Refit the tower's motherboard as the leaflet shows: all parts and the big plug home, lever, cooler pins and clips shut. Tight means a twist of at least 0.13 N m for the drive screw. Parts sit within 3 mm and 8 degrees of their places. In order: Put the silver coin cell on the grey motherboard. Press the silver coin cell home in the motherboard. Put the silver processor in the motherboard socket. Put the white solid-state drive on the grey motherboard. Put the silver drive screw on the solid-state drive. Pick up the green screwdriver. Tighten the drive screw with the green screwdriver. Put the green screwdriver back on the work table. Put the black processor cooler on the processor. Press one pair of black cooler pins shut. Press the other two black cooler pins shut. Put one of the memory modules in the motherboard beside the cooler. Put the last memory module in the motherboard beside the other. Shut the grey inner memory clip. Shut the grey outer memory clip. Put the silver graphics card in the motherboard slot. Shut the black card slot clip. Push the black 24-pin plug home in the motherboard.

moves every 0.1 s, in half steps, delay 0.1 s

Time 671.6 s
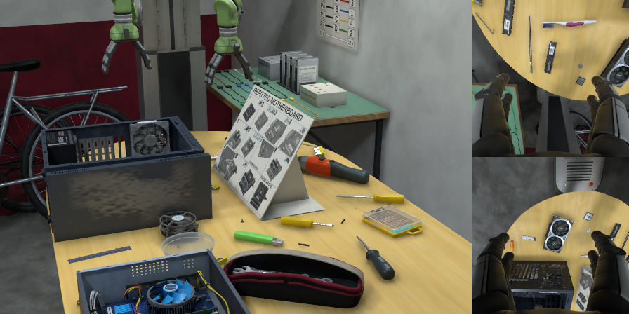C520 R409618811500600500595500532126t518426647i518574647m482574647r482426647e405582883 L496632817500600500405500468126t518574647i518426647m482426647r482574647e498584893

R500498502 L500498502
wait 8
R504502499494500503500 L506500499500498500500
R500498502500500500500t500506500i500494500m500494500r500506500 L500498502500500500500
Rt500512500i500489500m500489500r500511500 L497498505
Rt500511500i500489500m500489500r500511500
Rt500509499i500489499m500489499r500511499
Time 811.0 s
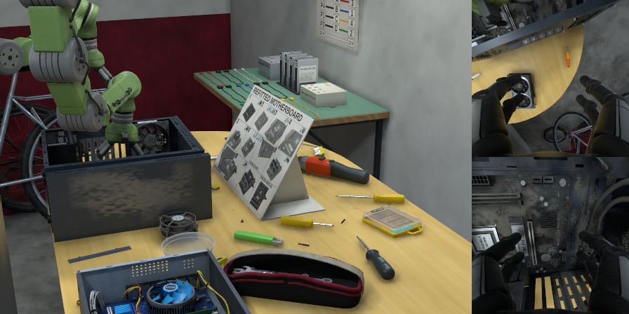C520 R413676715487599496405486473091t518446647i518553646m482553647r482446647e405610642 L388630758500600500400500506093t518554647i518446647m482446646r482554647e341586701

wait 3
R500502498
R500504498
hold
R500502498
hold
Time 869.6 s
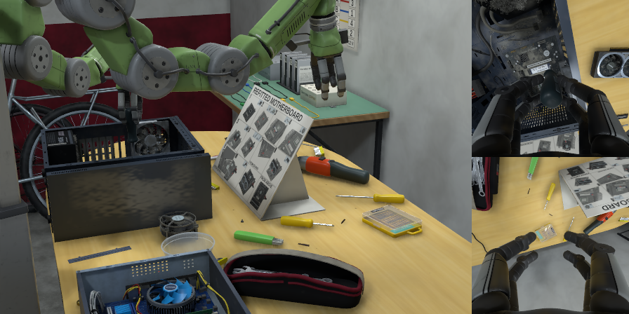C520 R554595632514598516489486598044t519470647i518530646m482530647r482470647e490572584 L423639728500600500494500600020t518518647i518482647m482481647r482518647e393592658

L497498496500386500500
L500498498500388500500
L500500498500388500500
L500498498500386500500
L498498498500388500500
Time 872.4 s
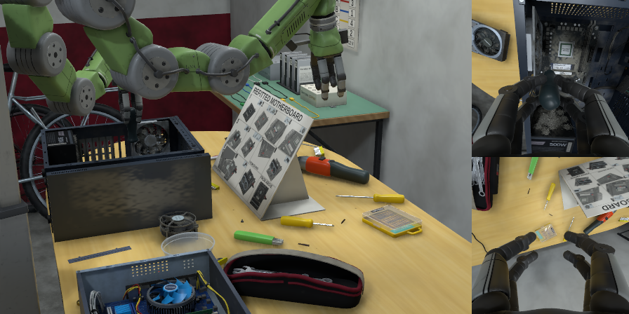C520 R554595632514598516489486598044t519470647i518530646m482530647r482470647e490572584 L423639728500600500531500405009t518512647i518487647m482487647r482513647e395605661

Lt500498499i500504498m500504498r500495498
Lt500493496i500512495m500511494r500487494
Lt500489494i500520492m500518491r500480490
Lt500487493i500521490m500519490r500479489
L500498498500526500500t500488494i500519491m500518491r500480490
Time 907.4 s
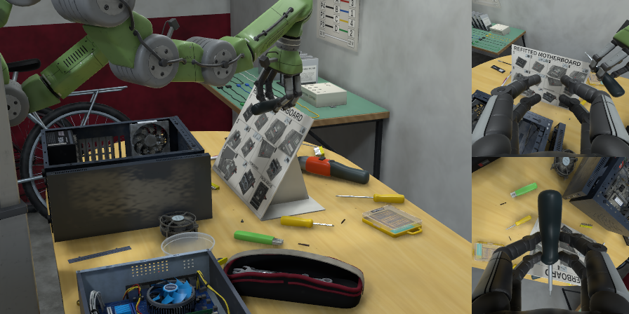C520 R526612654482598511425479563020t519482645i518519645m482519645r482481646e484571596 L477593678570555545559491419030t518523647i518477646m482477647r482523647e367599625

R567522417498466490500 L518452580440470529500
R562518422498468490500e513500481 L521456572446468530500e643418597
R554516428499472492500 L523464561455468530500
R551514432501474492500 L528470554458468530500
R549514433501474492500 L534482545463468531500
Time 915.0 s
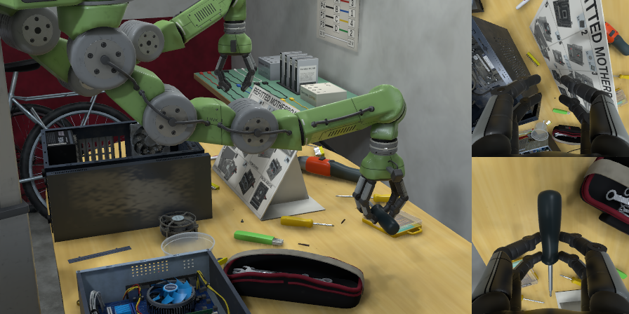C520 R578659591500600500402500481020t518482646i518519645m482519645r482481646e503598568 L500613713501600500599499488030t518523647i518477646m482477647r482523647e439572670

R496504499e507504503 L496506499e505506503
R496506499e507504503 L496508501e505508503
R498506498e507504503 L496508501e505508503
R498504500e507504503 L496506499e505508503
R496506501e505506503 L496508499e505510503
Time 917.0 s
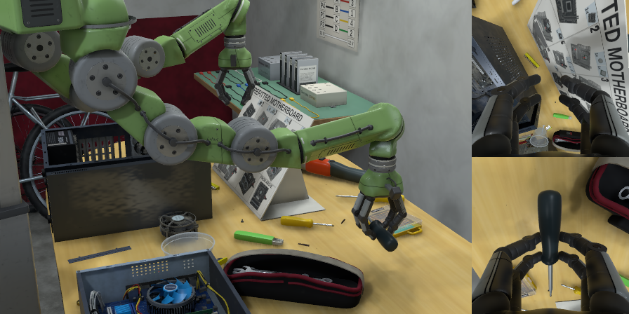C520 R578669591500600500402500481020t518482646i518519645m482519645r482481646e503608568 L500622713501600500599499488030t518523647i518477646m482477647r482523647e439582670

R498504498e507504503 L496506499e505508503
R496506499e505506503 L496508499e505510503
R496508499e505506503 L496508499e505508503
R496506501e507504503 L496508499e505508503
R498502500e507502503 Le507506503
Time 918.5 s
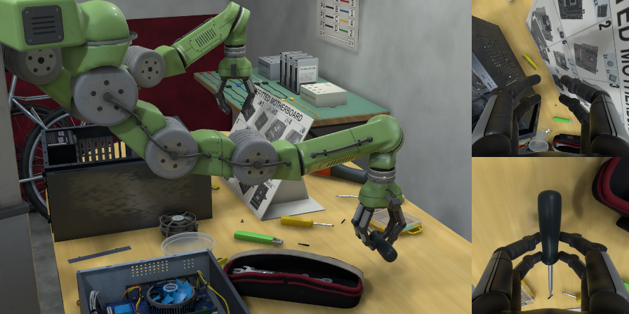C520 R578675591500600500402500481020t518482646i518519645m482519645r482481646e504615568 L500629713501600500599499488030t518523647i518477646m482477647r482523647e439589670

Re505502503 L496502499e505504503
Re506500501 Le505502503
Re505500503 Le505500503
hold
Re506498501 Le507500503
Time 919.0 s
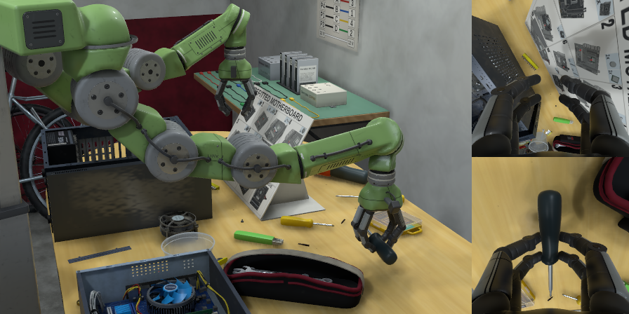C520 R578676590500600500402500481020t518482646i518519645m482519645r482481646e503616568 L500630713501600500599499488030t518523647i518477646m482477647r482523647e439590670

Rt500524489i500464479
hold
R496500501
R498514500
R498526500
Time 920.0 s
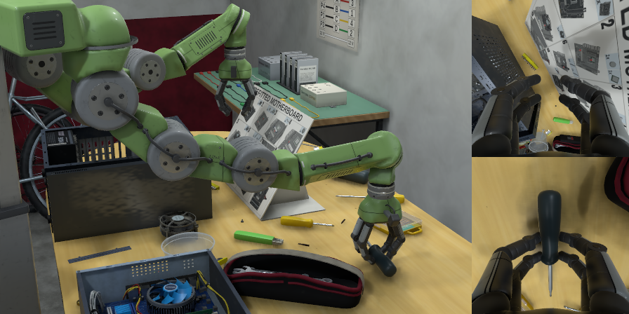C520 R578684590500600499402500481020t519482646i518518645m482519645r482481646e504618568 L500630713501600500599499488030t518523647i518477646m482477647r482523647e439590670

R496512499
hold
hold
hold
Rt500517493i500474488m500475490r500526489
Rt500505499i500492498m500492498r500508498
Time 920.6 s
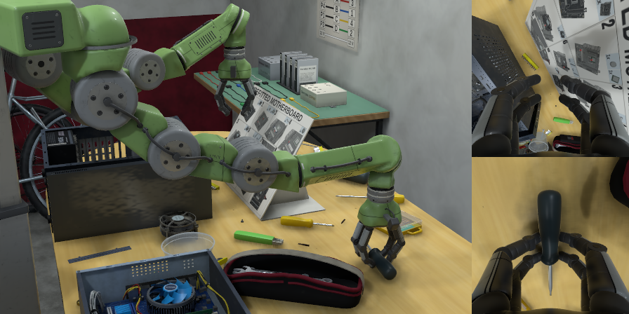C520 R578686591500600499402500481021t519482646i518519645m482520646r482481646e504619568 L500630713501600500599499488030t518523647i518477646m482477647r482523647e439590670

Rt500499500i500500501m500501500r500499500
Rt500499500i500501500m500501500r500499500
Rt500498500i500501500m500501500r500499500
Rt500498500i500502500m500502500r500498500
Rt500493500i500506500m500506500r500493500
Rt500490500i500510500m500512500r500487500
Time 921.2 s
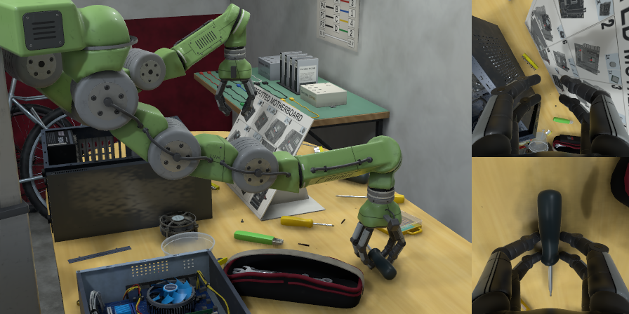C520 R578687591500600500402500481027t519479646i518521646m482522646r482479646e504619568 L500630713501600500599499488030t518523647i518477646m482477647r482523647e439590670

Rt500491500m500514500r500486500
Ri500507500m500512500r500488500
Rm500508500r500492500
Ri500502501m500505501
Rr500497501
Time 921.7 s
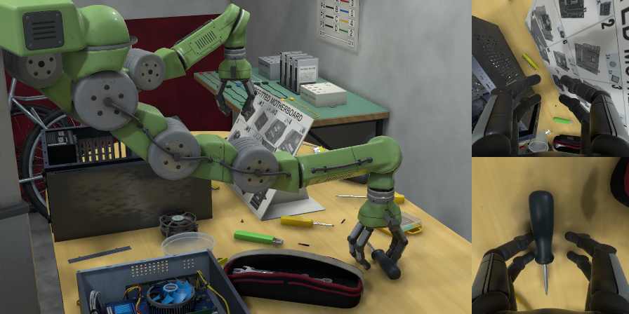C520 R578687591500600500402500481047t519469646i518531646m482537646r482464646e504619568 L500630713501600500599499488030t518523647i518477646m482477647r482523647e439590670

Ri500501501m500501501r500501501
R496496499m500499501r500505501
R496486499502498500500i500502500r500506500
R496474499i500501500m500496500r500506500
R498466498m500495500r500503500
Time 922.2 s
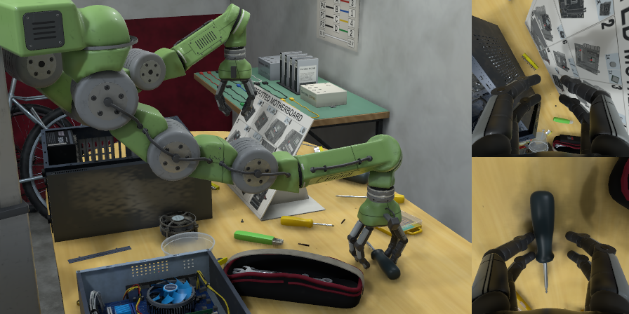C520 R578685591500600500402500480048t519468646i518532647m482537647r482466647e504619568 L500630713501600500599499488030t518523647i518477646m482477647r482523647e439590670

R496468499t500503500i500494499m500495499r500505499
R496480499t500500501i500499500m500497500r500500499
Rr500499500
Rt500498500
hold
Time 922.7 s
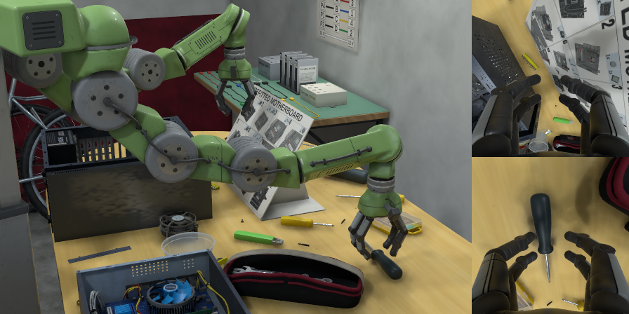C520 R578680590500600501402500480046t519469647i518530647m482532647r482469646e503618568 L500630713501600500599499488030t518523647i518477646m482477647r482523647e439590670

Ri500501500
hold
hold
R498498500
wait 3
R498494498 L498496498
R498486498e506482501 L498486498e505488503
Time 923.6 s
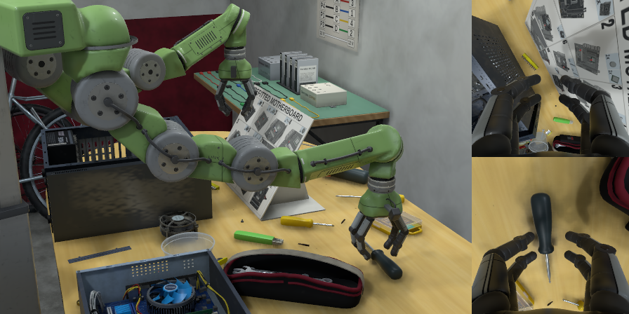C520 R578680591500600500402500480048t519468646i518532647m482532647r482468647e504618568 L500630713501600500599499488030t518523647i518477646m482477647r482523647e439590670

R496474499e504468501 L496474499e505474503
R496462499e504458501 L496464499e504464501
R496454499500500500500e504454501 L496456499e505456503
R496444499e506450501 L496444499e505448503
R496442499e504448501 L496442501e505446503
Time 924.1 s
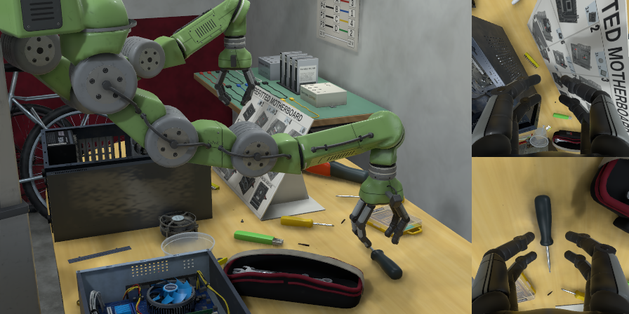C520 R578671590500600500402500480048t519468646i518532647m482532647r482468647e504610568 L500621713501600500599499488030t518523647i518477646m482477647r482523647e439582670

R496450499e504450501 L498452500e505452503
R498454500e507452503 L498456498e505456503
R498458500e507456503 L496458499e504460501
R496462501e504458501 L496462499e504464501
R496460499e504458501 L496462499e505462503
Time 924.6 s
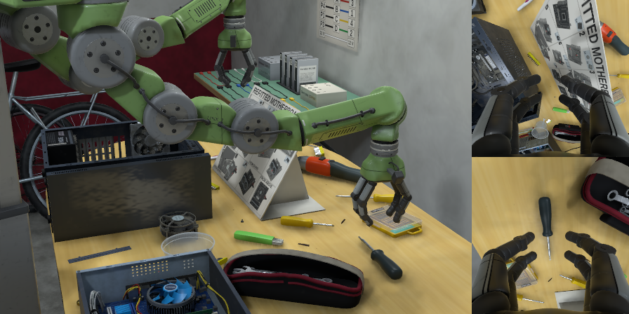C520 R578659590500600500402500480048t519468646i518532647m482532647r482468647e504598568 L500608713501600500599499488030t518523647i518477646m482477647r482523647e439569670

R498456498e504456501 L496458499e505460503
R498460498e504456501 L496460499e505462503
R496458499e504456501 L498460498e505462503
R496456499e504456501 L498458498e505460503
R496458501e504456501 L496458499e504460501
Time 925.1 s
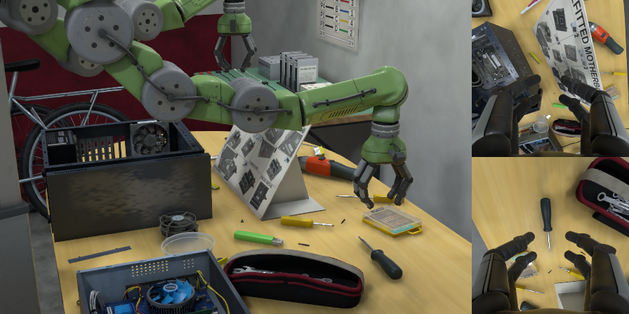C520 R578647590500600500402500480048t519468646i518532647m482532647r482468647e504587568 L500597713501600500599499488030t518523647i518477646m482477647r482523647e439559670

R496460501e505456503 L496462499e504462501
R496460499e504458501 L496462499e505462503
R498466498e504460501 L496466499e505466503
R498476498e504464501 L496476499e505474503
R496488499
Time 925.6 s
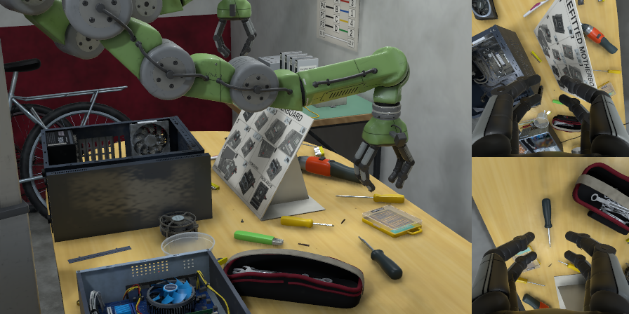C520 R578638590500600500402500480048t519468646i518532647m482532647r482468647e504577568 L500588713501600500599499488030t518523647i518477646m482477647r482523647e439548670

hold
hold
hold
hold
L483522458504494501500t500502500i500498500m500498500r500502500
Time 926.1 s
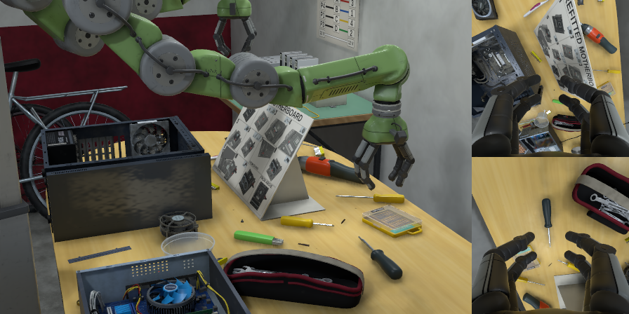C520 R578638590500600500402500480048t519468646i518532647m482532647r482468647e504575568 L500587713501600500599499488030t518523647i518477646m482477647r482523647e439547670

L467550416509490503500t500508500i500492500m500492500r500508500
L460562397511488504500t500513500i500487500m500487500r500513500e454568425
L460560397511488504500t500516500i500483500m500483500r500517500e452550425
L462562399509488505500t500517500i500482500m500482500r500518500e449548432
Re504496501 L462564401509488503500t500518500i500481500m500481500r500519500e454558437
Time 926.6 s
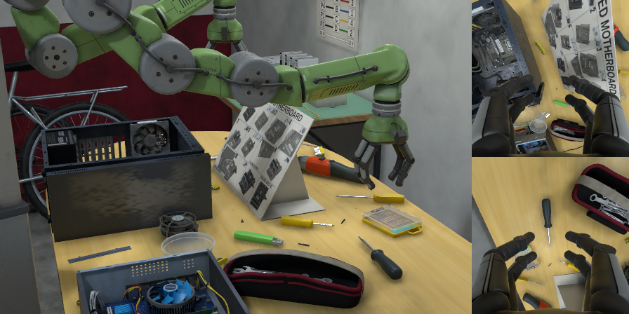C520 R578637590500600500402500480048t519468646i518532647m482532647r482468647e504574568 L493599694499600508600501496054t518536647i518466647m482465647r482534647e428561654

L463564403509488503500t500518500i500481500m500481500r500519500
L463564403511488502500t500516500i500484500m500484500r500516500
L463566403511486502500
L463566403509488503500r500505499
L461568405509488503500
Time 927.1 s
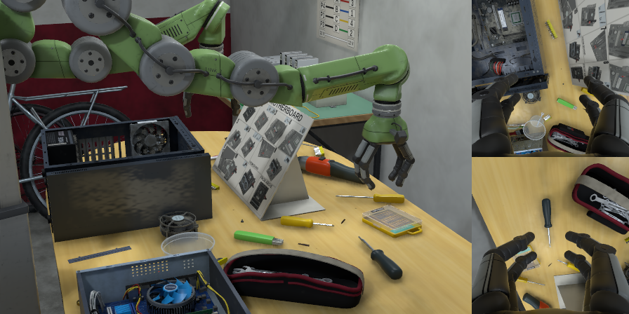C520 R578637590500600500402500480048t519468646i518532647m482532647r482468647e504574568 L483618665497598519600502510107t518562647i518439647m482439647r482561647e413577638

L462574409509488503500
L463578417509490503500
L462582423507490503500
L461588430506492501500
L462592436506492501500
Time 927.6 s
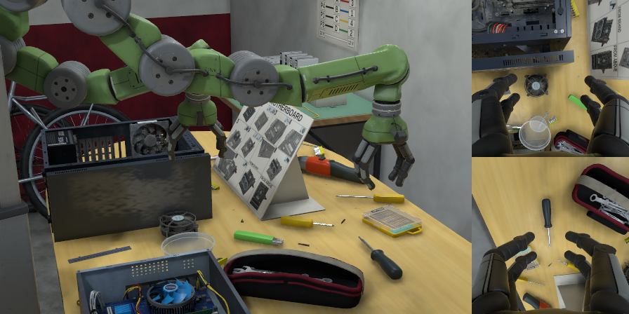C520 R578637590500600500402500480048t519468646i518532647m482532647r482468647e504574568 L474637644493596527598502519108t518562647i518439647m482438647r482562646e402590629

L462588446504492499500t500499500
L466582457502494498500
L473572472502496498500
L479560483
L484548493
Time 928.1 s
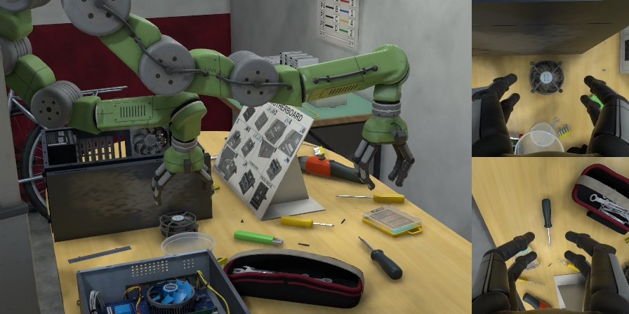C520 R578637590500600500402500480048t519468646i518532647m482532647r482468647e504574568 L465662630491595531597501525107t518562647i518439647m482438647r482562646e395601627

L489536498500500498500
L492530501
L492526503
L495514505
L496504503500500500500
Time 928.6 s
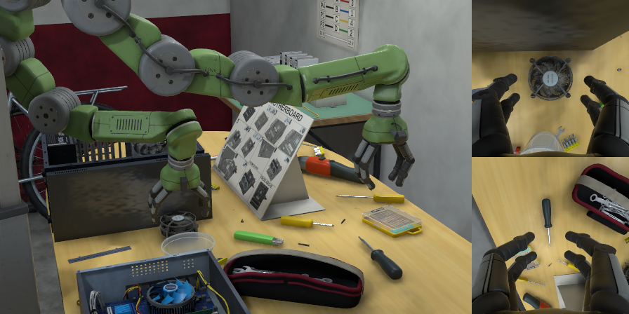C520 R578637590500600500402500480048t519468646i518532647m482532647r482468647e504574568 L463671630491595532597500526107t518562647i518439647m482438647r482562646e393605628

hold
hold
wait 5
L500498502
hold
L498500502
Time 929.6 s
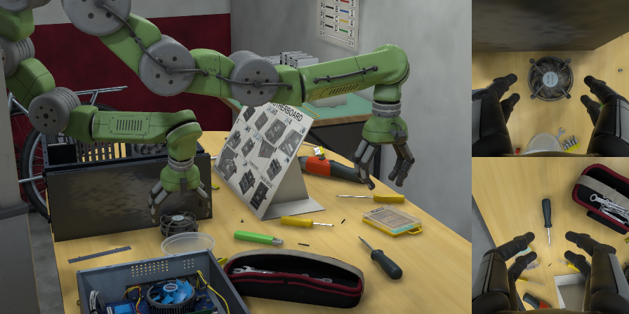C520 R578637590500600501402500480048t519468646i518532647m482532647r482468647e504574568 L463672630491594532597500526107t518562647i518439647m482438647r482562646e393605628

hold
hold
L495520507500496498500
L494542511500492498500
L494544513
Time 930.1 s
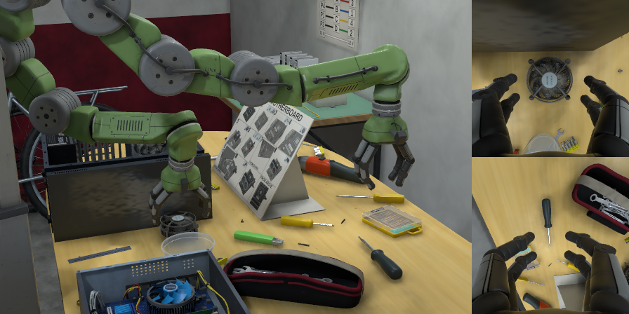C520 R578637590500600501402500480048t519468646i518532647m482532647r482468647e504574568 L463674631491595531596500527107t518562647i518439647m482438647r482562646e393605628

L494536513
L494526511
L493518507
L495516505
L497512505
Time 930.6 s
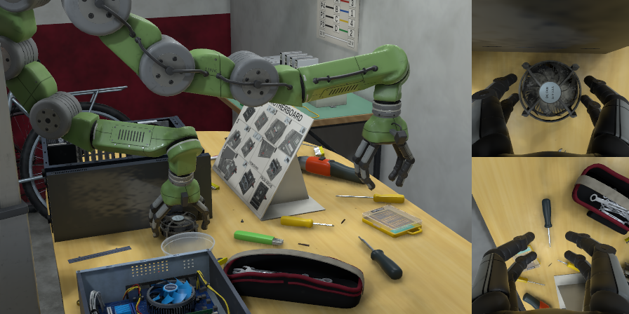C520 R578637590500600500402500480048t519468646i518532647m482532647r482468647e504574568 L462682634490595531596500529107t518562647i518439647m482438647r482562646e393608628

L499506504
hold
hold
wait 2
Lt500495500i500505500m500504500r500494501
Lt500489500i500510500m500510500r500488501
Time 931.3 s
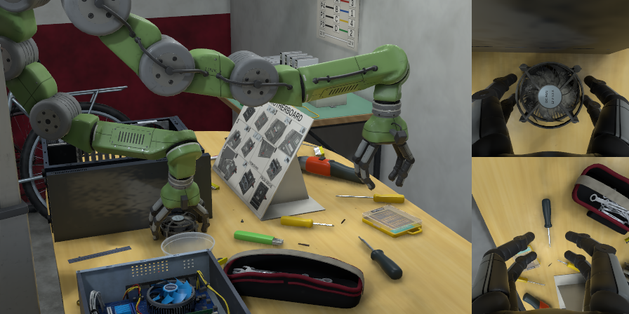C520 R578637590500600501402500480048t519468646i518532647m482532647r482468647e504574568 L462685634491595531596500529107t518562647i518439647m482438647r482562646e393608628

Lt500489500i500511500m500510500r500488500
Lt500492500i500511500m500510500r500489500
Lt500496500i500511500m500511500r500489500
Lt500496500i500511500m500511500r500489500
Lt500495500i500499500m500499500r500501500
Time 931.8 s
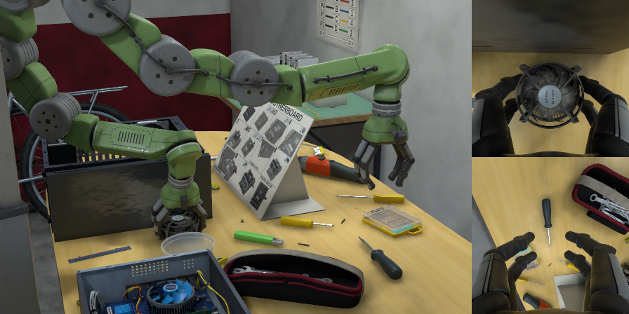C520 R578637590500600500402500480048t519468646i518532647m482532647r482468647e504574568 L462685634491595531596500529080t518549647i518453647m482452647r482547647e393608628

Lt500493500
Lt500502500i500500499m500500499
Lt500494500i500519499m500518499r500483499
Lt500483498i500535494m500535495r500467495
Lt500472495i500543489m500544490r500456489
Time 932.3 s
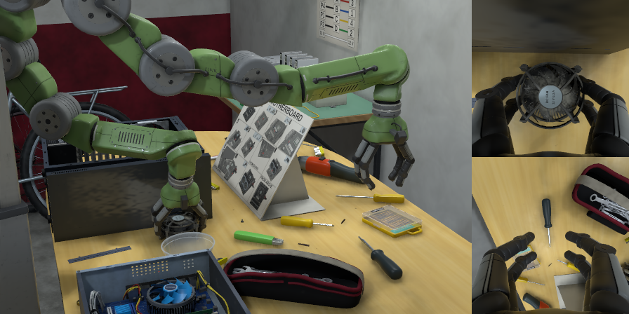C520 R578637590500600500402500480048t519468646i518532647m482532647r482468647e504574568 L462685634491595531596500529074t518546647i518456647m482453647r482547647e393608628

Li500540489m500541490
Lr500455489
hold
hold
L502492486
L505488471
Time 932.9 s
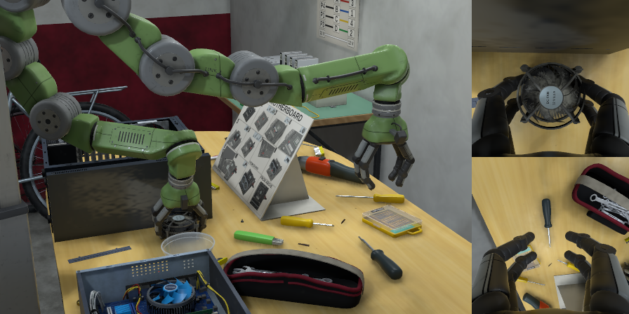C520 R578637590500600500402500480048t519468646i518532647m482532647r482468647e504574568 L462685634491595531596500529071t519544647i518457647m482455647r482547647e393608628

L508490464
L508496464e521490490
Re504500501 L505504473
L503508485
L499506494
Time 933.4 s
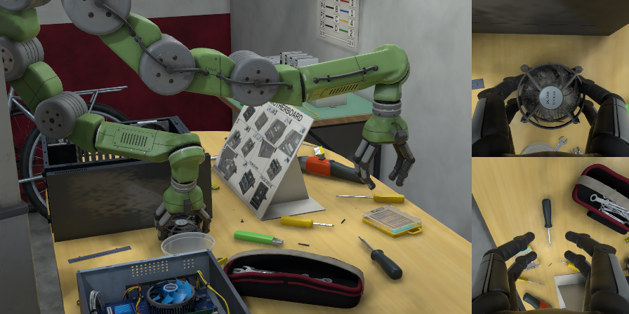C520 R578638590500600501402500480048t519468646i518532647m482532647r482468647e504574568 L464684626491594532596500529071t519544647i518457647m482455647r482547647e397607626

hold
hold
L498500500t500480497i500530494m500531494r500465494
Lt500493500i500511500m500511500r500488500
Lt500501500i500499500m500499500r500501500
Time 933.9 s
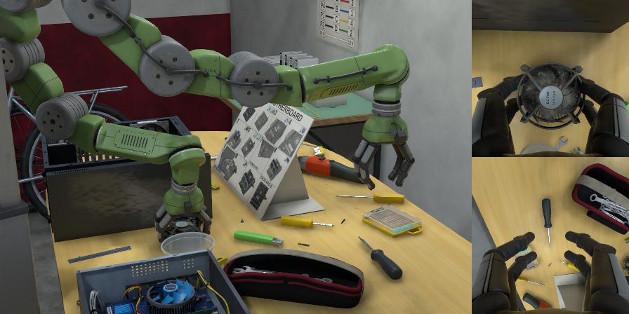C520 R578637590500600501402500480048t519468646i518532647m482532647r482468647e504574568 L464685625491595531596500529071t519544647i518457647m482455647r482547647e397608626

Lt500501500i500499500m500499500r500501500
Lt500502500i500499500m500499500r500502500
Lt500502500i500499500m500499500r500502500
Lt500506500i500494500m500495500r500505500
Lt499512500i500486500m500488500r500510500
Li500486500r500510500
Li500492500m500494500r500505500
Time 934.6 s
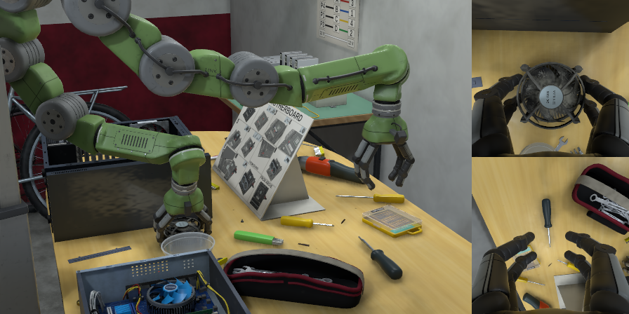C520 R578637590500600501402500480048t519468646i518532647m482532647r482468647e504574568 L464685625491595531596500529094t519555647i518446647m482445647r482556647e397608626

hold
hold
hold
hold
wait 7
L496498501489500496500
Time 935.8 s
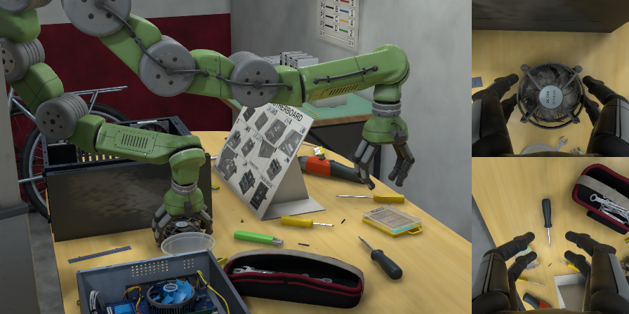C520 R578637590500600501402500480048t519468646i518532647m482532647r482468647e504574568 L464685625491595531596500529102t518559647i518441647m482441647r482559647e397608626

L496496503476500492500
L499496504472500491500
L498496502472500493500
L498496502472500493500
L498496502474500492500
